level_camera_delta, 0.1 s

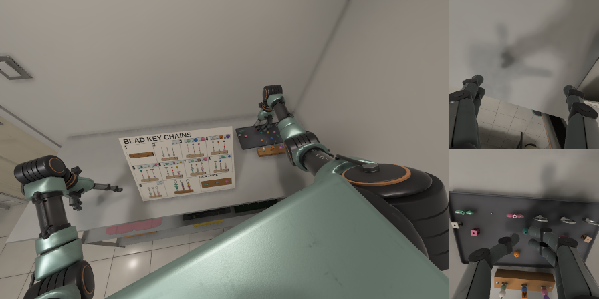R 218 640 606, 0 100 0, 95 0 33, 14, tips 0 -16 146, 12 15 147, -12 14 147. L -511 610 197, 0 100 0, 90 0 44, 126, tips 0 75 145, 12 -74 147, -12 -74 147. Base. Camera 1486, 0 81 58, 100 0 0

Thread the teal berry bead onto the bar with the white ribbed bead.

R501511500500500500501t500499500i500500500m500500500 L500500500 B500500500
